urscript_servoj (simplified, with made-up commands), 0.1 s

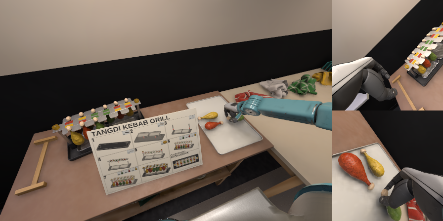R joints 53 73 -81 81 46 -28 35, 472 -539 53, -2 -20 -98, 100 -4 -1, 8, tips 15 30 125, 15 62 126, 6 44 70. L joints 124 75 -113 112 76 -63 40, 489 372 334, 0 0 -100, -100 0 0, 20, tips 15 -22 124, 15 -71 126, 6 -43 74. Torso joints 391. Base. Head -20 46. Camera 118 -27 629, 66 -24 -71, -34 -94 0
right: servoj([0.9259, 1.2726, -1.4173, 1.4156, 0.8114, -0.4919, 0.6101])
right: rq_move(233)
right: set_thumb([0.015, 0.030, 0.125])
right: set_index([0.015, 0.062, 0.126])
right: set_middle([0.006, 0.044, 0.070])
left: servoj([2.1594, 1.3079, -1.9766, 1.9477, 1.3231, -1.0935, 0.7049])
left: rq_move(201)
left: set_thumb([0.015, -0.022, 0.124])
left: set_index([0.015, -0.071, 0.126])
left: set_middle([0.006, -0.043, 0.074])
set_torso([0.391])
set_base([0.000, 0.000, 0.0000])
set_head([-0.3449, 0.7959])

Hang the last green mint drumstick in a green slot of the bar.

right: servoj([1.0138, 1.3460, -1.4338, 1.3698, 1.3637, -0.4524, 0.1785])
right: rq_move(255)
right: set_thumb([0.016, 0.037, 0.123])
right: set_index([0.016, 0.054, 0.124])
right: set_middle([0.006, 0.044, 0.067])
left: rq_move(200)
set_head([-0.3427, 0.7958])
